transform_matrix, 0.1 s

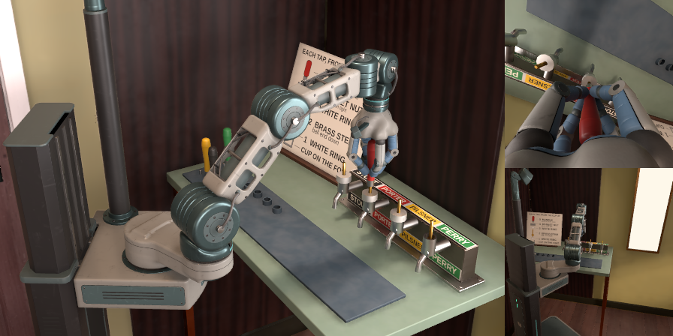R 563 196 199, 0 0 -100, -24 97 0, 11, tips 0 -13 157, 15 0 157, 0 17 156, -15 0 157. Base. Camera 382 -1356 1011, -6 88 -46, 100 6 -2
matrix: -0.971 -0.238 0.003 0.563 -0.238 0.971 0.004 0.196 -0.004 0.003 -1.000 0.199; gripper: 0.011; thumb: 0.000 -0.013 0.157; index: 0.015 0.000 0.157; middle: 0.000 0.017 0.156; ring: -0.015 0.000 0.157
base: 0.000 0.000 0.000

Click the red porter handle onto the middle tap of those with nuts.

matrix: -0.971 -0.239 0.003 0.563 -0.239 0.971 0.003 0.196 -0.003 0.002 -1.000 0.199; gripper: 0.000; thumb: 0.000 0.006 0.145; index: -0.017 0.002 0.134; middle: 0.000 -0.017 0.132; ring: 0.017 0.002 0.135
